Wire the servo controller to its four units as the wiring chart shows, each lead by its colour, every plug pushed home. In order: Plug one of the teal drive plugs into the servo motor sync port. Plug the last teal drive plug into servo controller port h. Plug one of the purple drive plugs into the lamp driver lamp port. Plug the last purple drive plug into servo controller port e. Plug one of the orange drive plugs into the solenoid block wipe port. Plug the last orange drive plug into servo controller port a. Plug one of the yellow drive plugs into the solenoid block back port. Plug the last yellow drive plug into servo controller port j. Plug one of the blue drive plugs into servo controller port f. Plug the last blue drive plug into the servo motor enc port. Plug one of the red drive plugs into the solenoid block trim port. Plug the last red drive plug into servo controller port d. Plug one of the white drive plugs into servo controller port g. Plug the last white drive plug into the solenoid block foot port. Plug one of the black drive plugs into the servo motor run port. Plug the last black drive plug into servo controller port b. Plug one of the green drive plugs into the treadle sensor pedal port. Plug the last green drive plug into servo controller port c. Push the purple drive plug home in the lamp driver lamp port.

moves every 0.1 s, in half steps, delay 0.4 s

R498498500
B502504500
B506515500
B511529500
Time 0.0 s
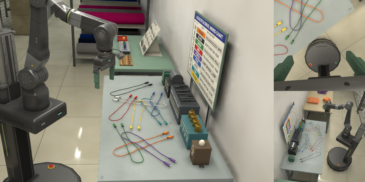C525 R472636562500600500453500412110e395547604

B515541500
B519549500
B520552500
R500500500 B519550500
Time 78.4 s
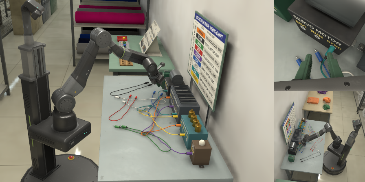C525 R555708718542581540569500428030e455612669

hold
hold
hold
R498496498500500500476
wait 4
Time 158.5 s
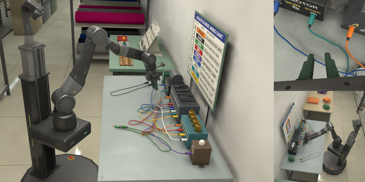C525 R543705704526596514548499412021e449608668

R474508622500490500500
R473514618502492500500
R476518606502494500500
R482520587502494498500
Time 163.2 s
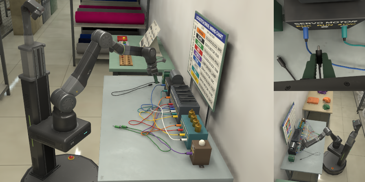C525 R549707728529596504511501401011e456618683

R504502500
R500500500
hold
hold
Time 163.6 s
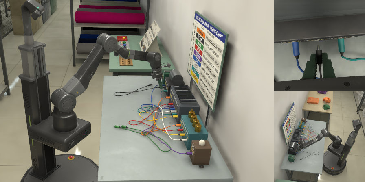C525 R556714726529596502508500400011e462624686

hold
hold
R502498500
R504498498502500502500
R506500499
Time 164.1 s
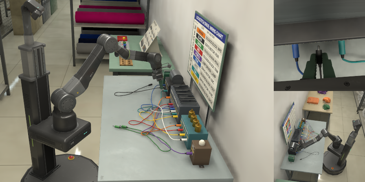C525 R557714726529596502508500400011e463624686

R508498499
R512498501
R516498502
R518498500
R520498500
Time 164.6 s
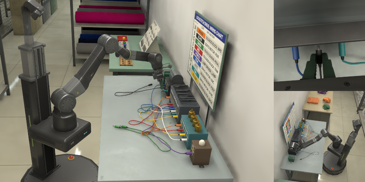C525 R558715726528596503508501400011e464626686

R520498502
R510498501
R504498500
R498498500
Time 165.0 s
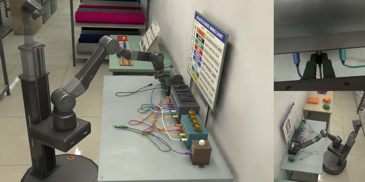C525 R560714726527596502508500400011e466628687

R498498498
R498498498
hold
hold
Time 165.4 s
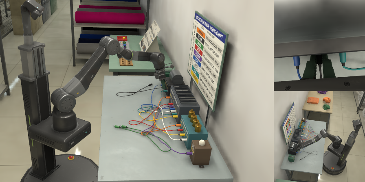C525 R561714726528596502508500400011e466628686

R498498498498500500510
hold
R498498498500500500500
hold
hold
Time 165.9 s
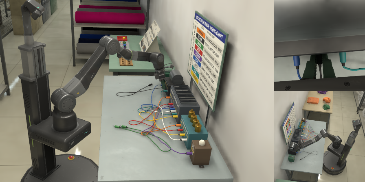C525 R561714726528596503508500400011e466627686

hold
R496490500
R490478499
R482462502500496500500
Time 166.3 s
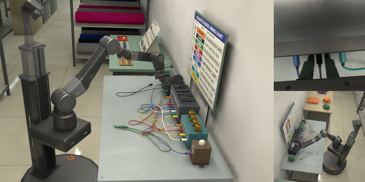C525 R561715726528596502508500400021e466627686

R473452510500490500500
R461458528500478498500
R451474556500460498500
R444494579500446500500
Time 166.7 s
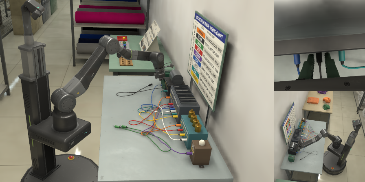C525 R560711726528596502508500400021e464625686

R443510591500436500500
R447522589502438500500
R453526576502450500500
R463524557500466500500
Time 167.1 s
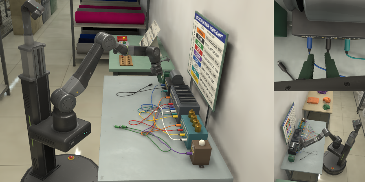C525 R551704735528596509531500405021e457621687

R474518540500480500500
R486510521502492500500
R493504507
hold
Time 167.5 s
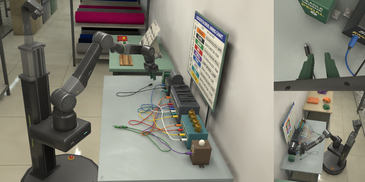C525 R541709752522596519565500424021e455623692

hold
hold
R502512500
R502526500
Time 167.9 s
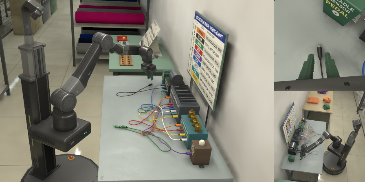C525 R538711758521596521571500430021e455624694

R502536500
R502540500
R502536500
R500528500
R498516500
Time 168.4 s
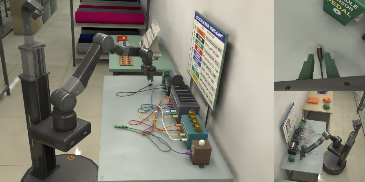C525 R538717759520596521571500430021e456626696

R498510500500500500479
R498504498
hold
hold
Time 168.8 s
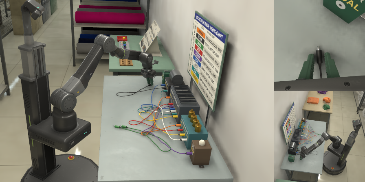C525 R539723759521596521571500430021e458629697

hold
hold
hold
hold
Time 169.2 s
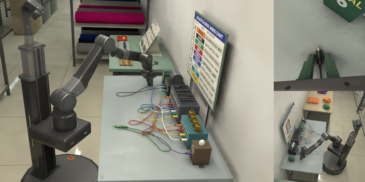C525 R538724759520596521571500430016e458629698

R500486498
R501468492
R502444480500504498500
R505426464500508500500
R508428436500516500500
R512440413500522500500
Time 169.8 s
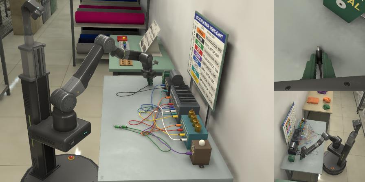C525 R539722759520596521571500430011e458629697

R516458397500526500500
R514474391498528500500
R514486389498532500500
R515492387500532500500
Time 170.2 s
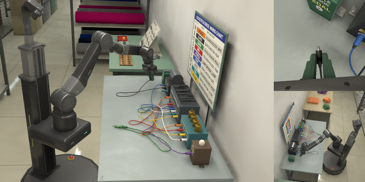C525 R540708748523595520564500424011e454621690

R515496385500532500500
R513498385500532500500
R515502387498532500500
R521504387498530500500
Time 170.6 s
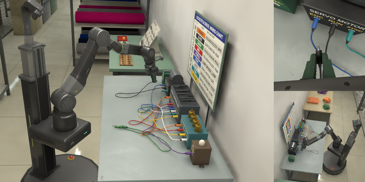C525 R543703724526595514546500411011e451613678

R526510394500526500500
R531518403500522500500
R538530433498514500500
R541536466498508500500
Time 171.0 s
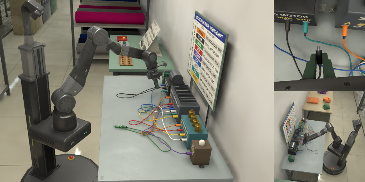C525 R547704696529596506520500402011e451608666

R535534487
R526526496
R518514502
R508508501
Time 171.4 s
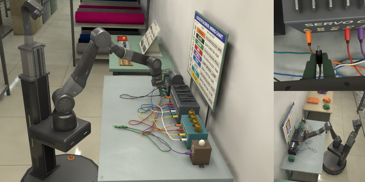C525 R554709681529596503509500400011e455610662

R502502500
hold
hold
hold
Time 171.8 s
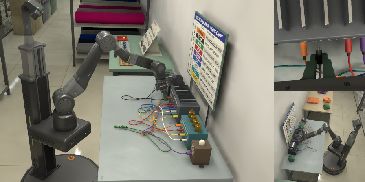C525 R560714680529596502508500400011e462615664

hold
hold
R496498500
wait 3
R504498500
R508498501500502502500
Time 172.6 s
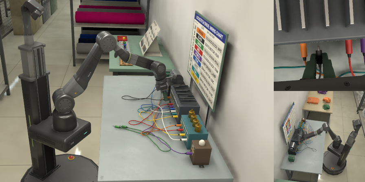C525 R560715681529596502508500400011e463615664

R508498501
R508498499
R512496499
R516498502
R518498502
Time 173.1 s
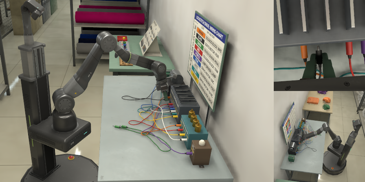C525 R561715681529596502508500400011e464616664

R520498502
R520498502
R510498501
R506498501
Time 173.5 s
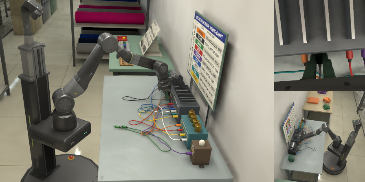C525 R564714681527596502507500400011e466618665

R500498500
R498498500
hold
hold
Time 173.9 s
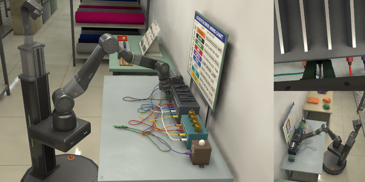C525 R565714681527596501508499400011e467619665

R500498500502498500510
hold
R500498500500500498500
hold
